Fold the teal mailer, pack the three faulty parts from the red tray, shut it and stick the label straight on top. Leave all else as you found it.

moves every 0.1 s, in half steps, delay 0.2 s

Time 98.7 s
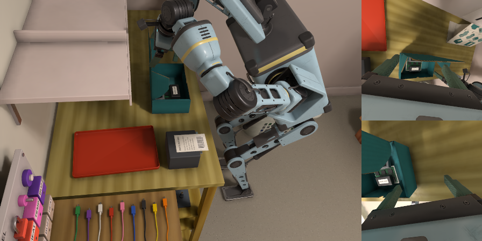C548 R510715542486596474484523596110e536667631 L489663475468589531499467594110e552649406

R500502500 L498502499
R500516500e500502500 L487510502
R499528502e501504503 L479518501
R497528501 L485522501
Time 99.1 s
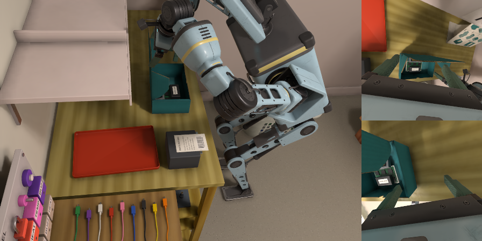C548 R510716542486596474484524596110e536667631 L488663475467589531499467594110e552649406

R498520499 L502522501
R499516502 L532518504
L555520505e522498471
L551524504497502497500
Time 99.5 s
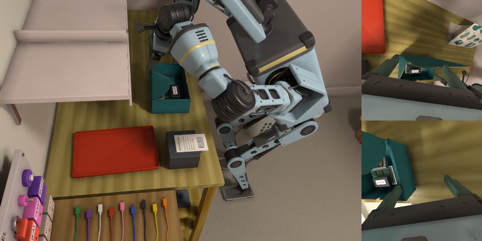C548 R510719542486595472484525595110e537668632 L487667475466589531499466594110e551651406

L533530502
L515532501
L503534499
L501538498492502498500
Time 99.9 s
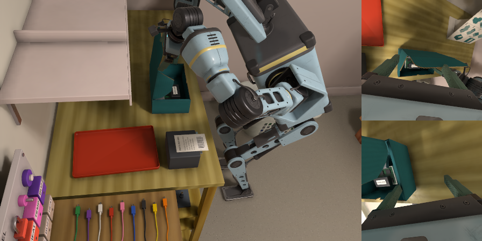C548 R510720542486595471484526595110e537668632 L497668477466588534500464593110e555651401

L505542497490506497500
L509542499489508496500
L513532500490508499500
L525532502493510502500
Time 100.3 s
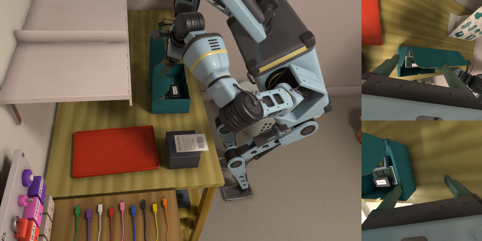C548 R510720542486595471484527595110e537668632 L499672477467588535504464593110e556653399

L530540504497510501500
L525552506506512502500
L515556505515514501500
L504548506519512500500
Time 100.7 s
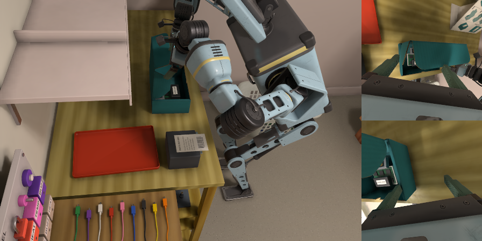C548 R510720542486595471484527595110e537668633 L505679478468587537511465593110e557657396

L498532506520510498484
L499510510513506498500
L500494513
L499492508
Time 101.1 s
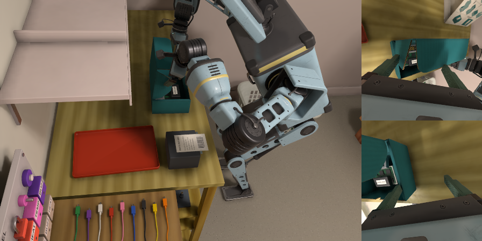C548 R510720542486595471484527595110e537668633 L506687479472581552519452585103e560667390

hold
L499500502
hold
hold
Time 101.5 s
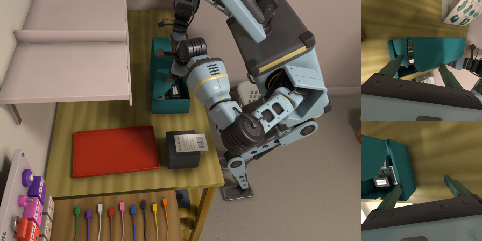C548 R510720542486595471484526595110e537668633 L506685481472580553519451585094e559667390

hold
R484486524507508498500
R467456544507516498500
R444436536505526497500
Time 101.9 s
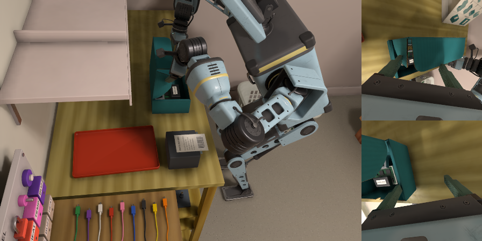C548 R510719542486595472484526595110e537668633 L506685481472580553519451585094e559667390

R426436520505534497500
R412440505504538495500e473466460
R408442493503538497500e467462447
R427450466503532497500e461460433
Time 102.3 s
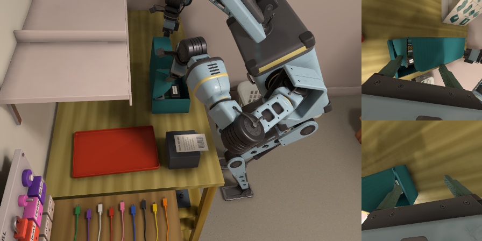C548 R497707549483596478506523597110e538664632 L506685481472580553519451585094e559667390

R453462436503524499500
R482474412500514500500
R505484401
R516490400
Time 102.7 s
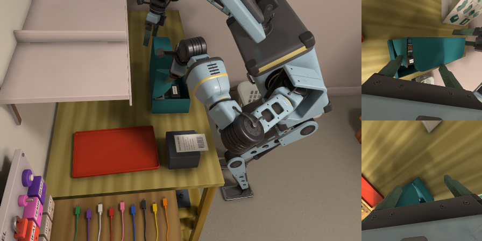C548 R483697540482597484527521594110e530656618 L506685481472580553519451585094e559667390

R518492407e480478426
R522498419 Le503496499
R526500433
R524500464
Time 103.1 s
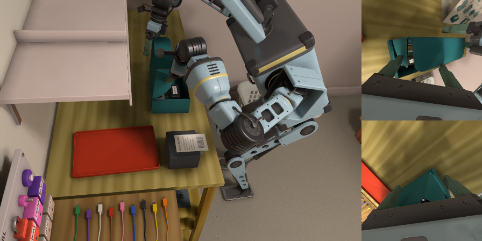C548 R486694519482597484528521594110e523652601 L506685481472580553519451585094e559667390

R526502490 L502504501
R529506501 L514514502
R530512504 L528524505
R530518504 L539530504
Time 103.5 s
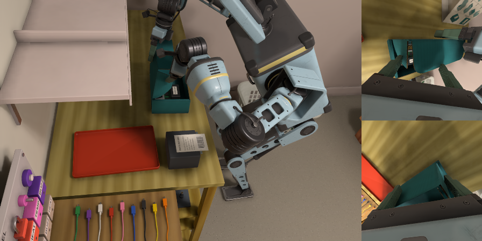C548 R492695512481597484529521593110e522650595 L507686481472580553520451585094e560666390

R526522504 L545534504
R524526504501496498500 L549534505
R521528500499490497500 L551536506498500499500e518504485
R513532498496482501500 L551534504487498500500
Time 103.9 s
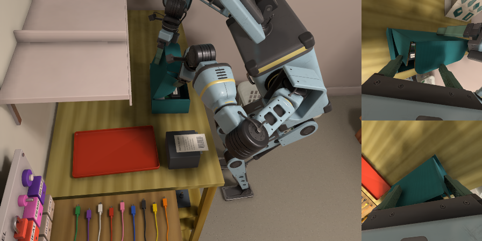C548 R497698513481597483528522593110e523651597 L514691482472580552519451585094e563669387

R507536498491474501500 L549530499479494500516
R501542503477464499500 L540530492475492500500
R499542504470458496500 L528532486477492501500
R499536504480472498500 L514528490482492503500
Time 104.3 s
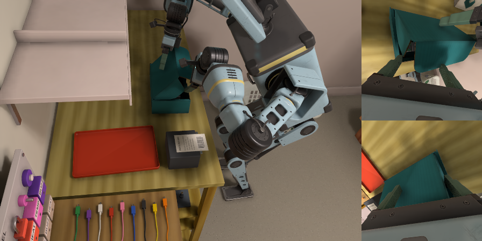C548 R501705512485596475513527595110e522656601 L527699482470585543517460590104e564667386

R500526500494490498500 L502522494485494506500
R501518498503498499500 L487522494487498515500
L475526494488502523500
L466522493486502529500e492500506
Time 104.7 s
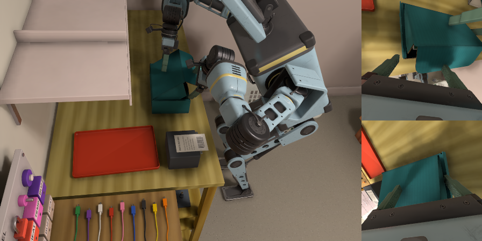C548 R501710513491592461498539592109e522666610 L529703481466589531513471595110e562665388

Re501500503 L463518492486500529500e490496511
L460510493485498520500
L463504492486498510500
L474502496491498503500
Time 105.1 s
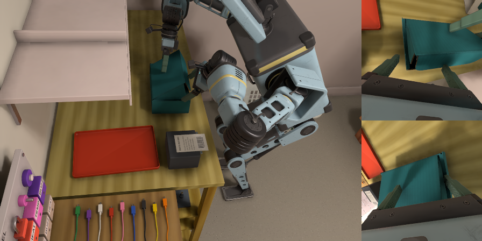C548 R501711513491592463498537593109e522665609 L523708479447582523520485597110e560665390

hold
L494500498
hold
L494500498
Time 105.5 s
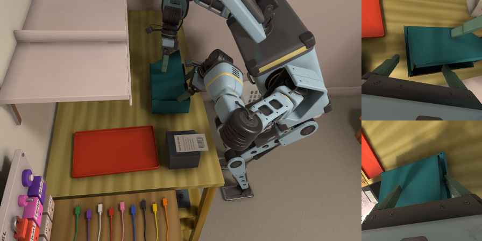C548 R501711513491592463498537593109e522664609 L519709479445582518520491598110e558664392

R499518496504502499500 L495504496496494501500
R499520496510504501500 L495508496491492501500
R499524496515502501500 L501508498491492503500
R501524496516502501500 L505506497491494501500
R499524496517504499500 L511506499494494500500
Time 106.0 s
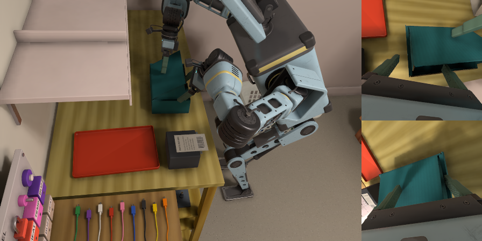C548 R500711513489594468499533595110e522663607 L519710478444582513517495598110e556664394

R499524496517504499500 L513502498
R501522496515502501500 L521482488503496499500
R503514499516504501500 L528462471510498495500
R511506504528506499500 L523460449522498490500
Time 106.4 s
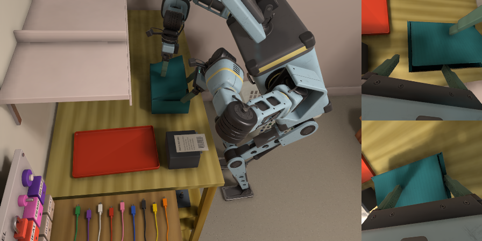C548 R500713512488597479500521598109e520660600 L523710478444582509514499599110e554662397

R521498507539506496500 L516468432529498488500
R523498506539506498500 L511474421532500487500
R520506502529504501500 L509474421532500487500
R511518504516502501500 L507474427532500487500
